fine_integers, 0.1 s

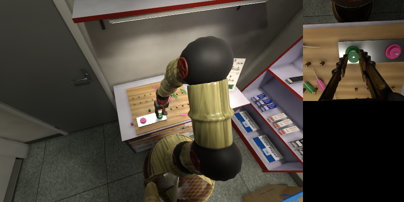R 377 -33 80, 0 0 -100, 7 100 0, 32. Camera 38 166 902, 49 -19 -85, -35 -94 0
37743,-3324,7956,1127,31359,74,3177

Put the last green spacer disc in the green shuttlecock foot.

37487,-3445,7404,1121,31397,-11,2414
